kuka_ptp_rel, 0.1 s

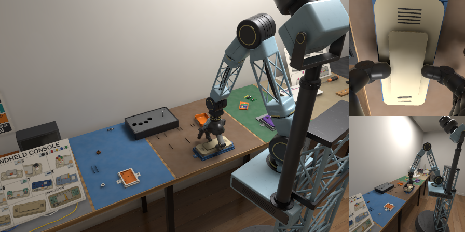R joints -12 20 -10 140 10 19 5, 474 17 35, 2 0 -100, 98 -21 2, 46, tips 0 -37 154, 30 102 173, 0 33 157, -30 102 173. Torso joints 487. Base. Camera -438 1036 1115, 65 -53 -55, -65 -76 -3

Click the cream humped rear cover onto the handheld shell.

PTP_REL {A1 -0.28, A2 -0.56, A3 -0.30, A4 -0.06, A5 -0.31, A6 0.63, A7 0.28}
GRIP(30.3)
